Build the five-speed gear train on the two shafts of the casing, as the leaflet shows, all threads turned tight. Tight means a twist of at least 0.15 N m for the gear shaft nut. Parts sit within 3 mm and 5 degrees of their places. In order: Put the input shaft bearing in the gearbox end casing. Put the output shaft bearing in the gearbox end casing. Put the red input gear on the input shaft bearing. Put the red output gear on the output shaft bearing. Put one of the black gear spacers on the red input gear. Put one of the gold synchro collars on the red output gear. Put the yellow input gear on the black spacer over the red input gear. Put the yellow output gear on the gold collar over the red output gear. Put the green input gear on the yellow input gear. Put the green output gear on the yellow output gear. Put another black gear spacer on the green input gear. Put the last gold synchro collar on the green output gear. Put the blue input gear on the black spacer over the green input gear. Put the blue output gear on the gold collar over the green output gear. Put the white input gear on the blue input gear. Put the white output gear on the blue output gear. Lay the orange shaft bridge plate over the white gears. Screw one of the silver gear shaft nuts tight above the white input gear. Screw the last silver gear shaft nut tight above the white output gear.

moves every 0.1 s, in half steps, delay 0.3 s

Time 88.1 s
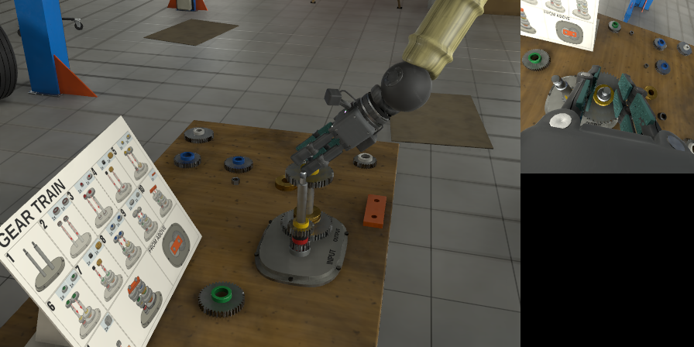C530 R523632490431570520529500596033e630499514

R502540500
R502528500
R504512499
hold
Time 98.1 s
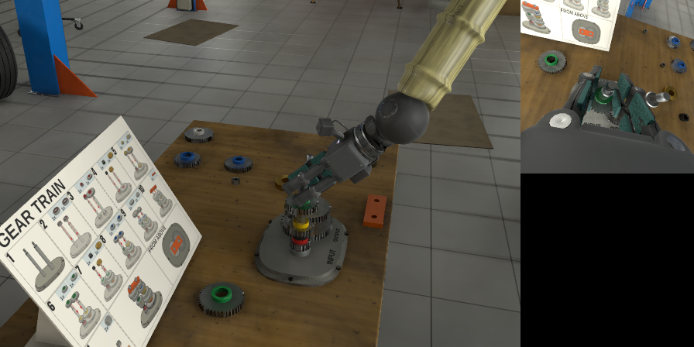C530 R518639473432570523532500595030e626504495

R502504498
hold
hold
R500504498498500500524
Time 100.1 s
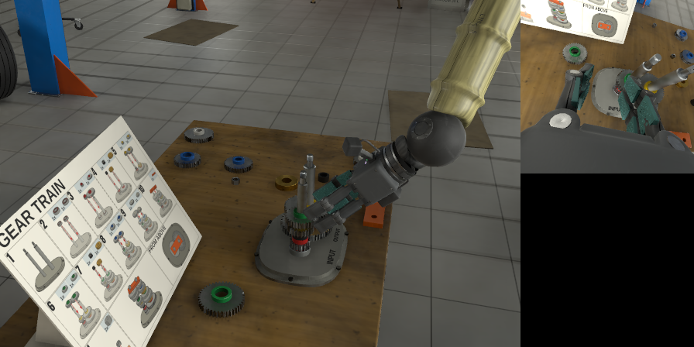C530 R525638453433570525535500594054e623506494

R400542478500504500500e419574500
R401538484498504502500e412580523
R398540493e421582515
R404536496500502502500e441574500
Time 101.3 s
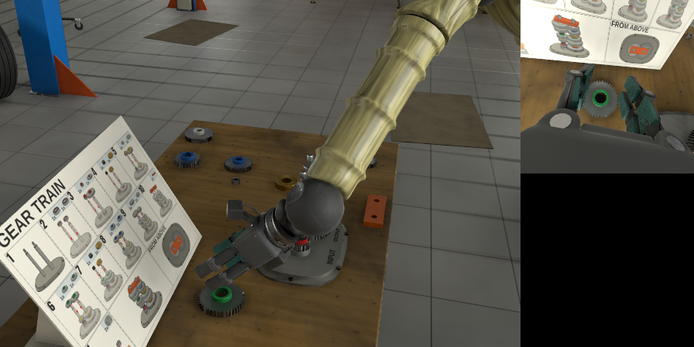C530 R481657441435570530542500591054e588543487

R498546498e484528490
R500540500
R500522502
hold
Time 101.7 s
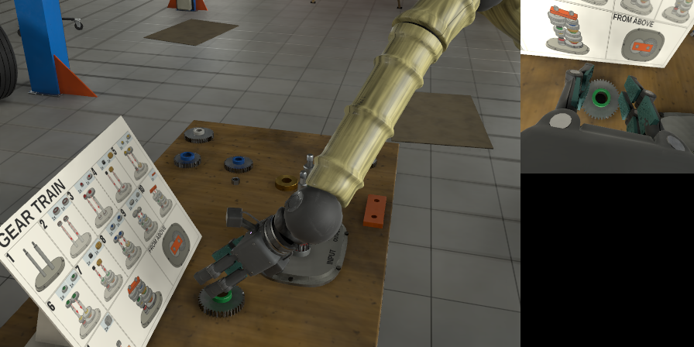C530 R481662441435570530542500591054e587545486

hold
hold
R500500500500500500469
hold
hold
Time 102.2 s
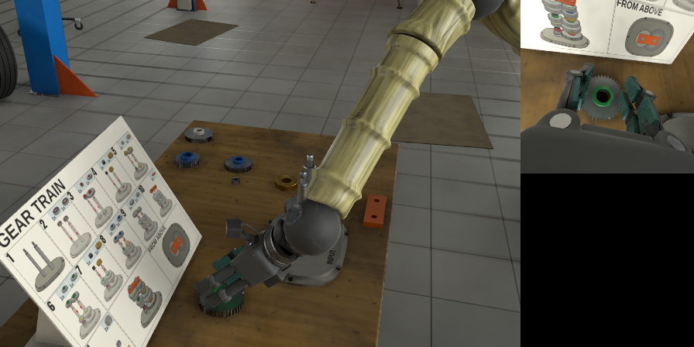C530 R481667441435569530542500591054e585548485

hold
hold
hold
R502494500
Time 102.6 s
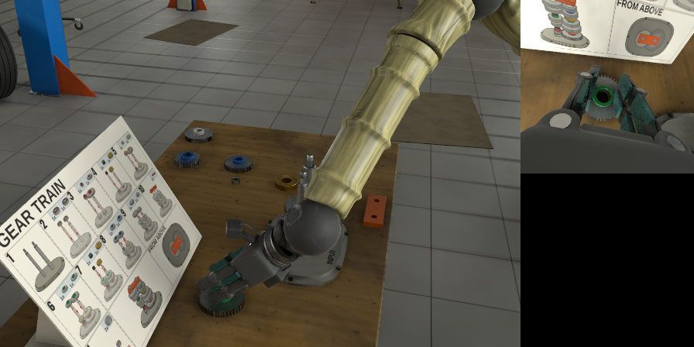C530 R481667441435569530542500591034e585548485

R502470500
R503438504
R510408517e526442537
R522398529500498500500e533430550
R528400540500496500500e542424554
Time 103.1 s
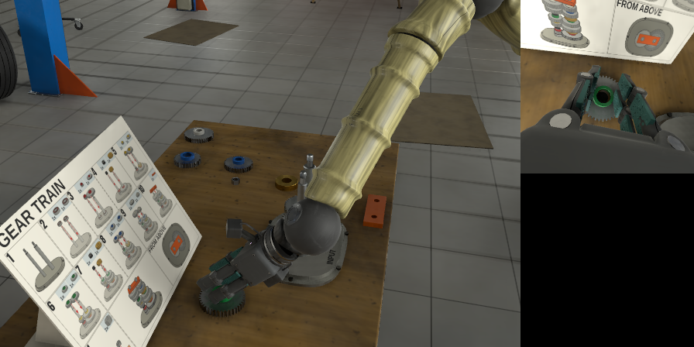C530 R481665441435570530542500591033e586547485

R533404546500496500500e547426558
R535406547500496500500e549428562
R536408551500496500500e552432563
R538410555500494500500e556434567
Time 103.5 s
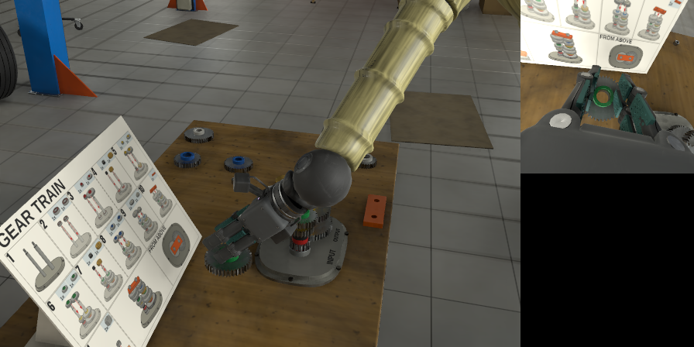C530 R485645447434569529540500592033e593533494

R545414558e559438570
R552422563500496500500
R556434567500494500500
R563450570500494500500
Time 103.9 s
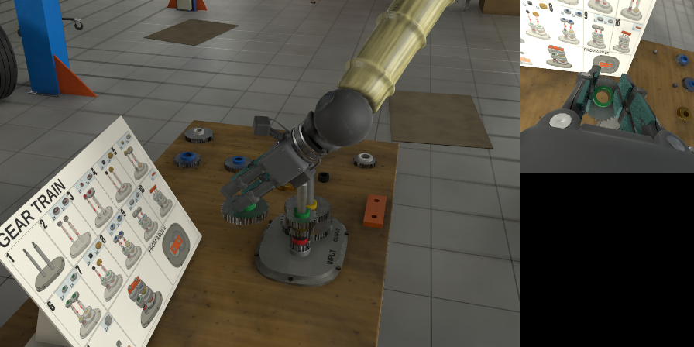C530 R492627457433569526537500593033e605518508

R571466575500494500500e565458575
R576488576502494500500e561466574
R575504572e556474565
R565516559500496498500e543480548
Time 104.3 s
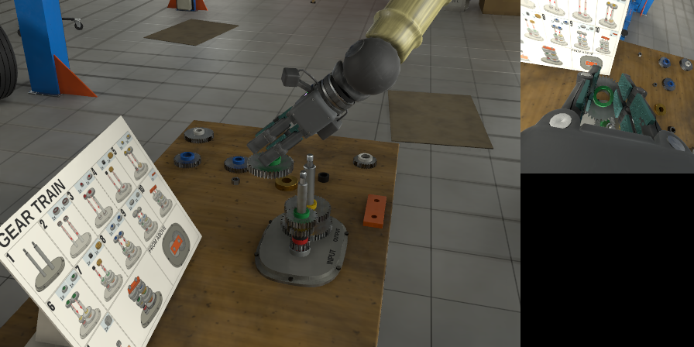C530 R504613471432569523533501595033e619506523

R553520545500496498500e531488536
R532514526
hold
hold
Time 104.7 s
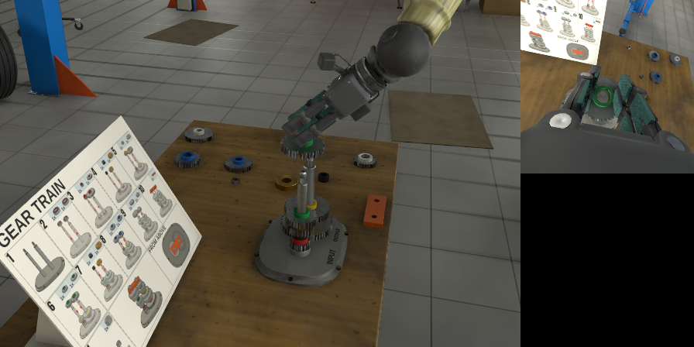C530 R519613486431569521529500596033e631499537

hold
R498512500500496502500
R494528503500490502500
R494538503500492500500
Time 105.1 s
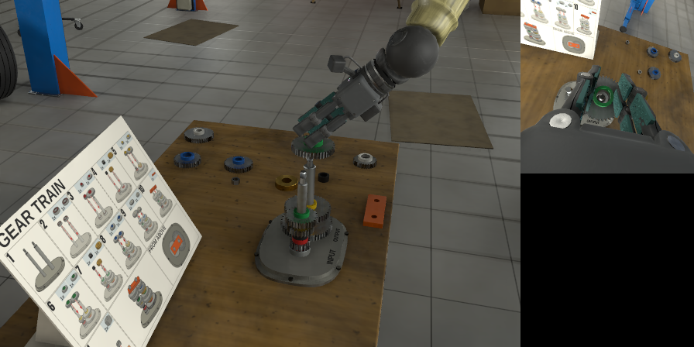C530 R523615489431570520528500596033e633499540

R498538500e472516500
R502536498e473514498
R502530498e479512495
R504516497
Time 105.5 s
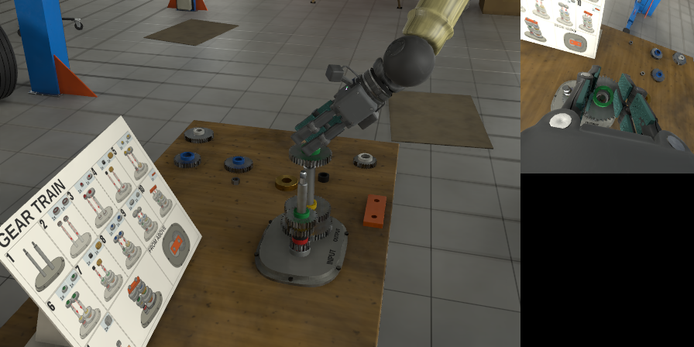C530 R522620490430569517524500597033e630500540

R502506498
hold
hold
R502526498
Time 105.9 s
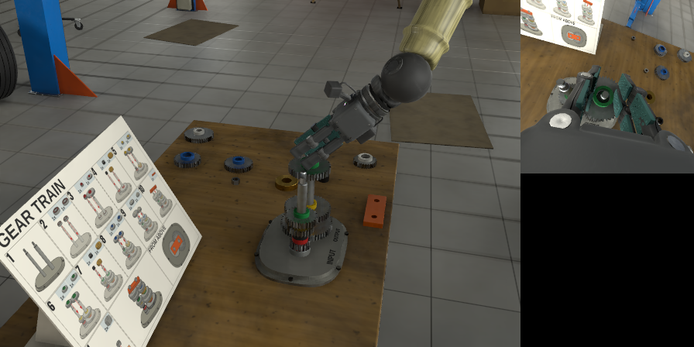C530 R522627490430569517524500597033e625503539

R502554498e461524494
R500572498e447534498
R500568498e451534497
R500552498e461530496
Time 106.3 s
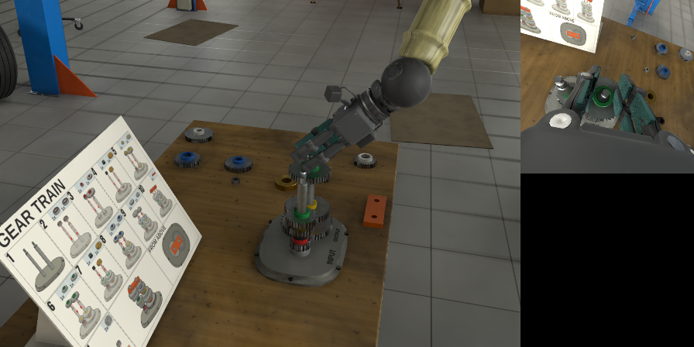C530 R522631490430569517524500597034e624504538

R500534498e475520496
R502514498e488510500
hold
hold
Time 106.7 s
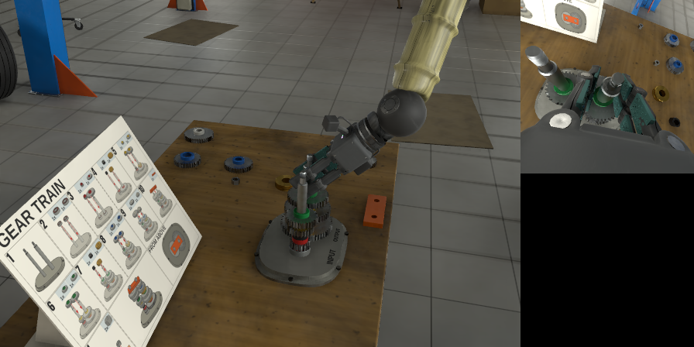C530 R522644490430570517524500597033e614510537

R500502498500500498516
hold
hold
R500502502
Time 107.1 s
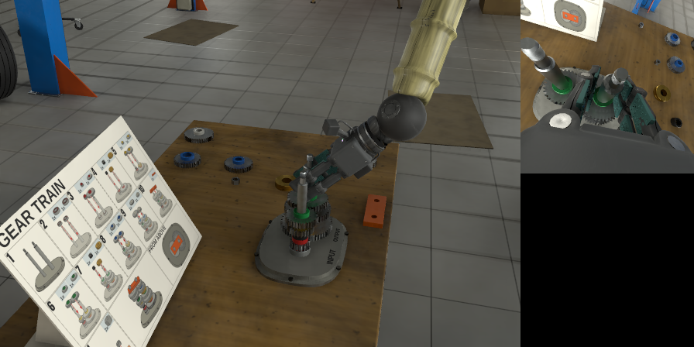C530 R522645490430569517524500597034e612511537

R504498501
R521480495
R545458491
R569448502
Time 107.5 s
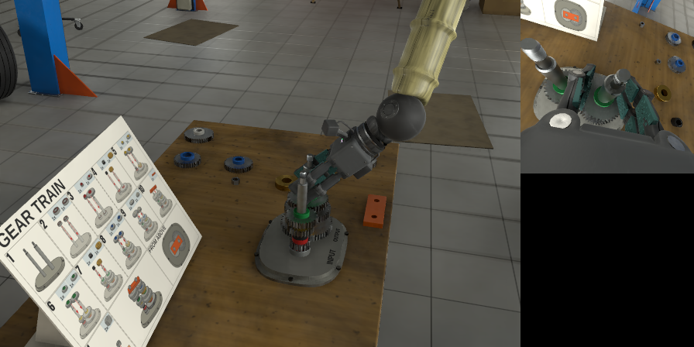C530 R522645490430570517524500597049e612512537

R578454519e569460532
R566486553e549480558
R550520582500502500500e523502573
R536538596e508516584
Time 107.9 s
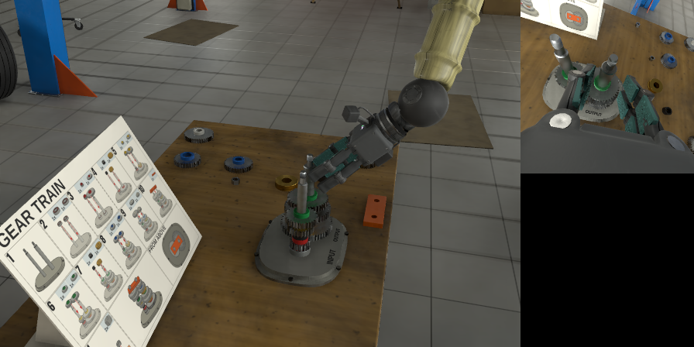C530 R533637490430569517523500597050e621505538

R529540599e505524588
R519540600e505528590
R509540602e505534592
R499540603500502500500e507538590
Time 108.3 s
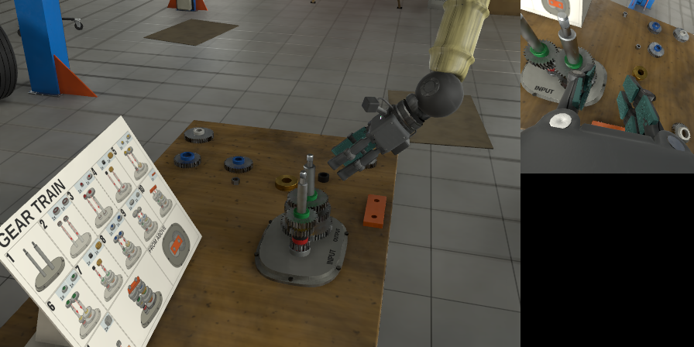C530 R543641507430569517524500597050e628504553

R491538602e508540586
R482538600e509542579
R476536596e508540572
R474530585502502500500e506534558
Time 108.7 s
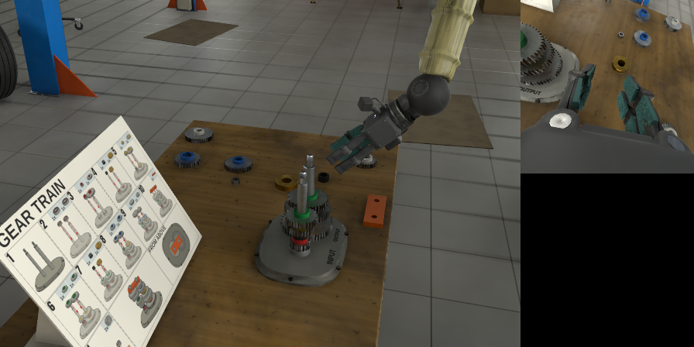C530 R545649529430570517524501597050e629512573

R477522568
R487512536
hold
hold
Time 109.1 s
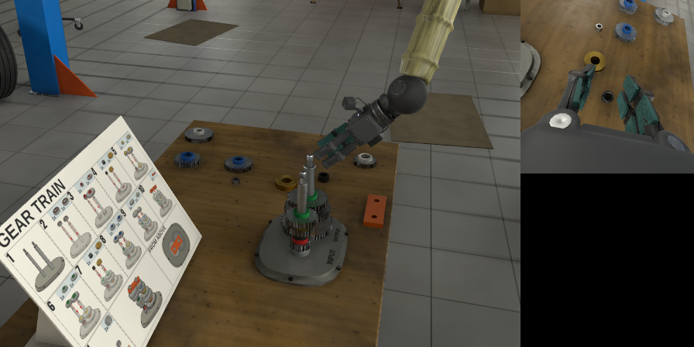C530 R540657548430570517525500597050e631520589

hold
hold
hold
R500518498500500500497
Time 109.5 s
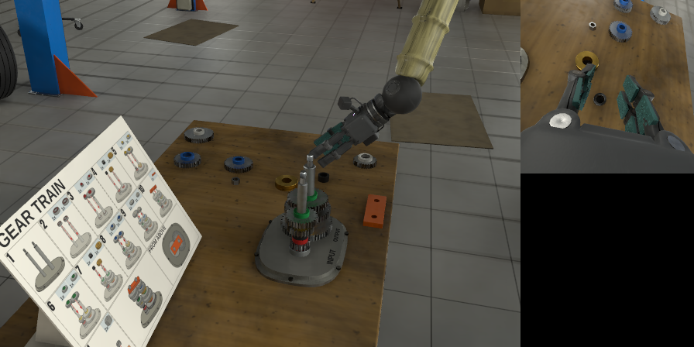C530 R539658551430570518525500597050e632522592

R500536498
R498544500
R500540500
R502534498
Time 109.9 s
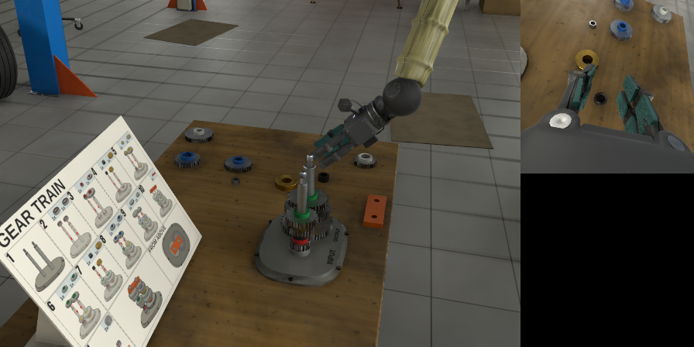C530 R539660551430570518525500597047e631523592

R500530498
R500518500
R500506500
hold
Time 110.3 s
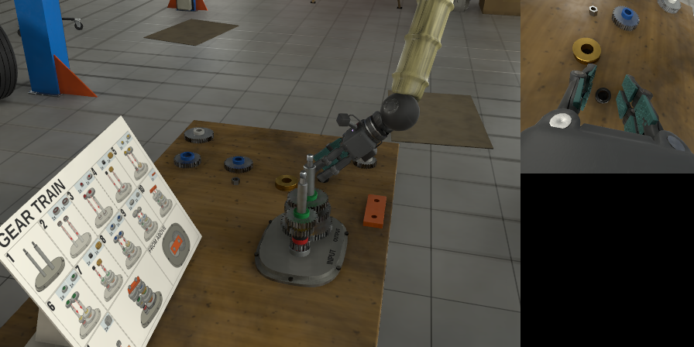C530 R539668551430570518525500597047e624530595

hold
R500500500500500500468
hold
hold
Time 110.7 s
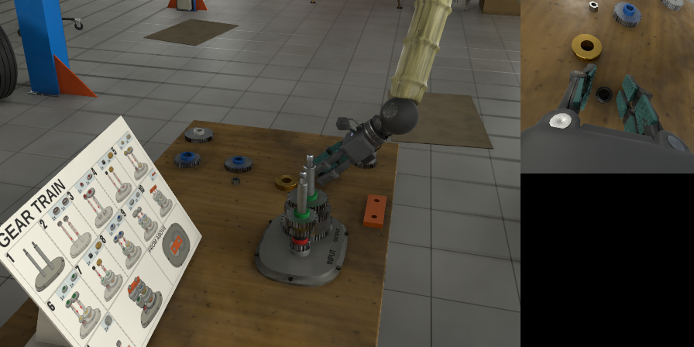C530 R539670551430570518525500597047e623532596

hold
hold
hold
R500484498
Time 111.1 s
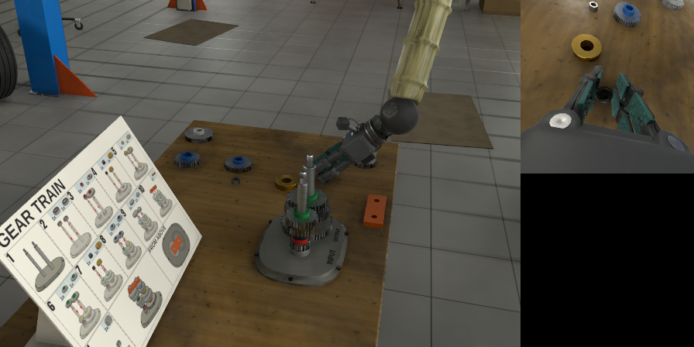C530 R539670551430570518525500597026e623532596

R500456498
R498428484
R492414461e534430444
R483414440e524430426
R478422428
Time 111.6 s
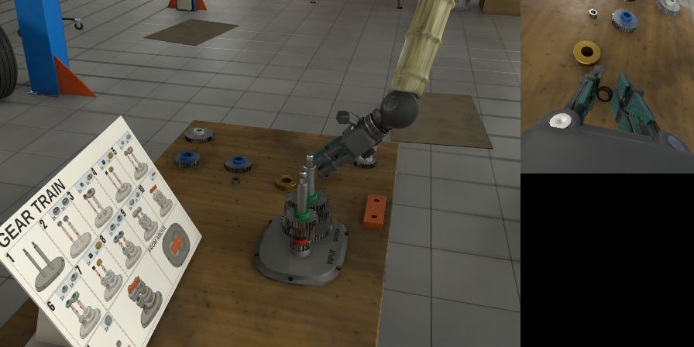C530 R538664551430570518525500597026e625529595

R479426422
R479426422
R478426420
R479428422e524452412
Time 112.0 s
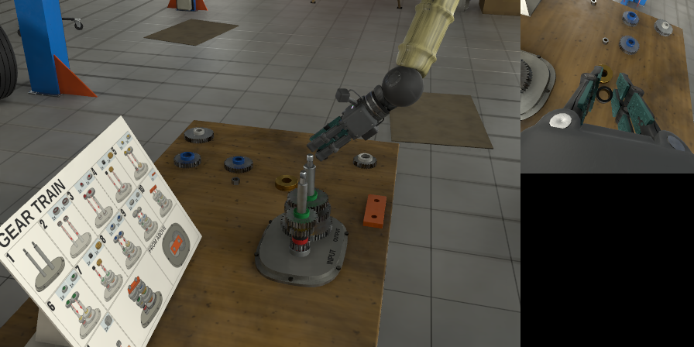C530 R535647538431570518525500597026e631514580

R478428420
R478432418
R477436414e520470418
R477444410
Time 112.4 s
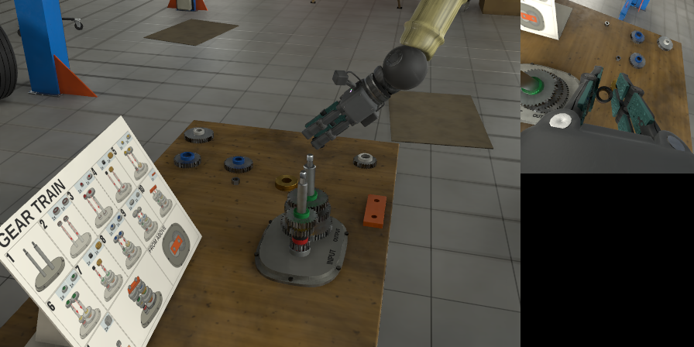C530 R530631522431570518525500597026e635502559

R477454408
R478464404498498500500e493496438
R479480400e479504440
R479498398e468510434
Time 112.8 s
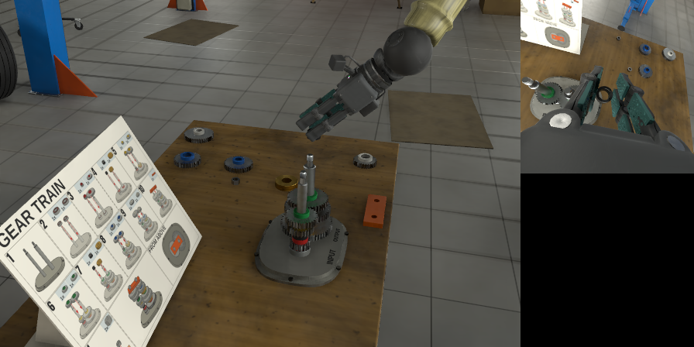C530 R525618503431570519526500597026e639496540

R480514406e464516432
R485522421e467518440
R491520449e476514459
R497510478e489506481
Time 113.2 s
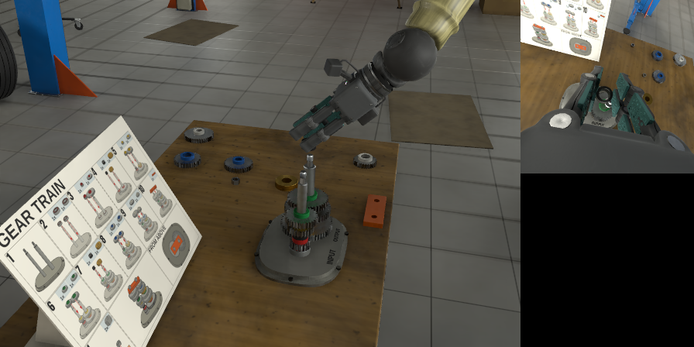C530 R520615482431570518525500597026e636496525

Re498502498
hold
hold
R498518502
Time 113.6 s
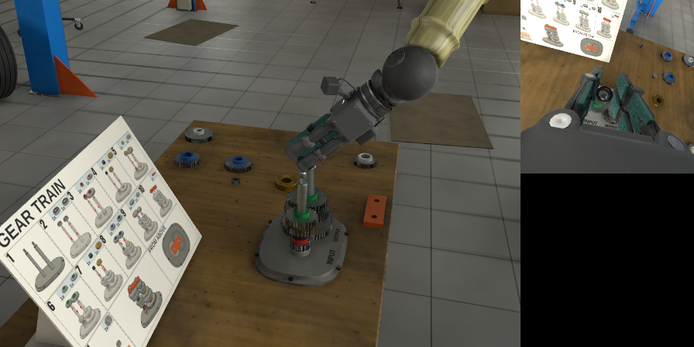C530 R518619473430569518525500597026e631498516

R496534503
R496540503
R500538502e478512487
R502532500e478512491
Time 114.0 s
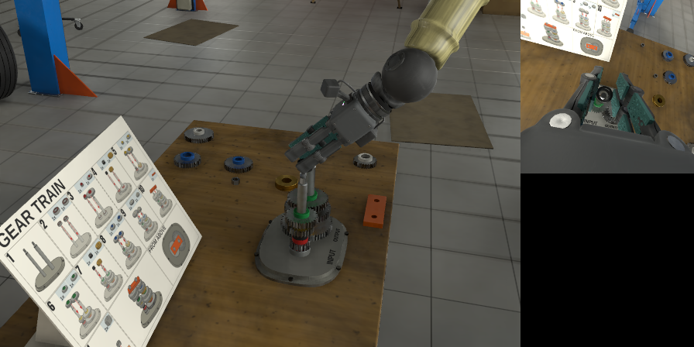C530 R518621473430570517525500597026e630499516

R500528500e482512490
R500518500e491508493
Re498504498
hold
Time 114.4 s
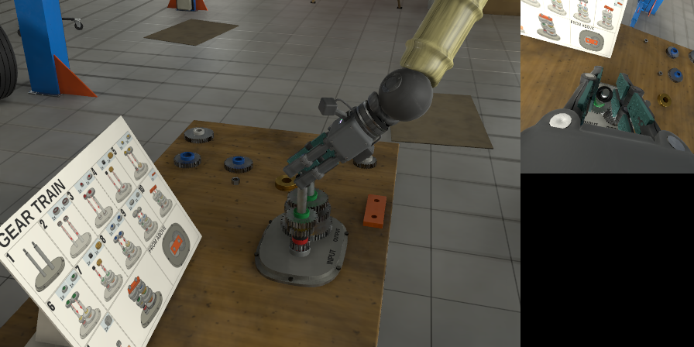C530 R518629473430570518525500597026e625501513

hold
R500522500
R500544498
R500552498
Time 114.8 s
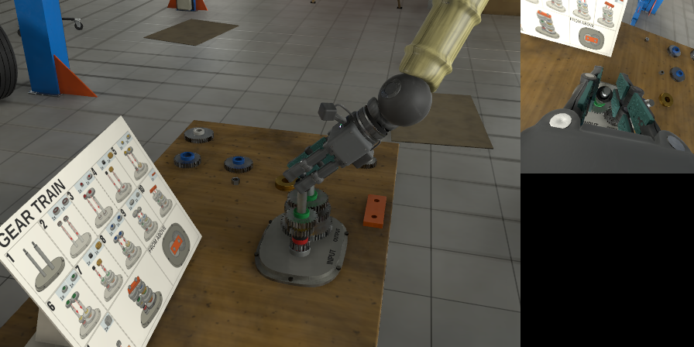C530 R518630473430569518525500597026e624502512

R500544500e470520490
R502532500e474518500
R500524500
R500514500
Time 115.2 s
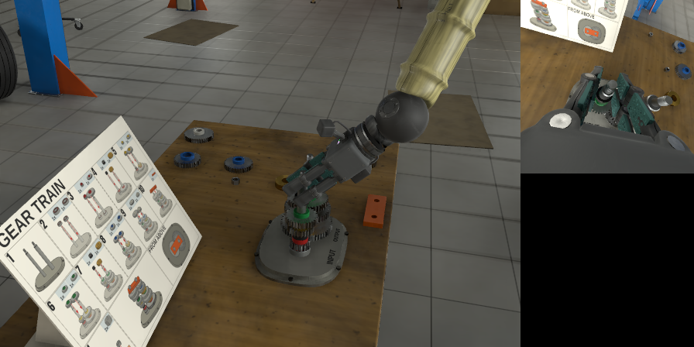C530 R518639473430569518525500597026e620505509

hold
hold
R500506500500502498537
hold
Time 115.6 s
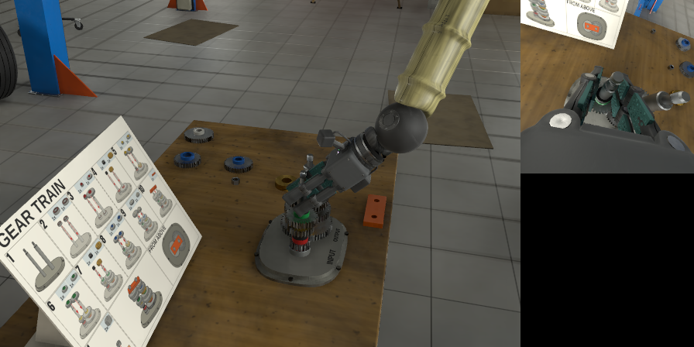C530 R518643473430569518525500597026e617508508

R500504500500500500500
hold
hold
hold
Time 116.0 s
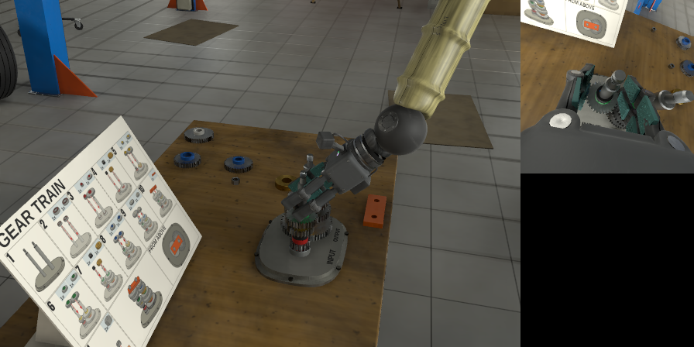C530 R518644473431570518525500597063e616508508

R510490497
R531470491
R554452494
R571444502e569454518
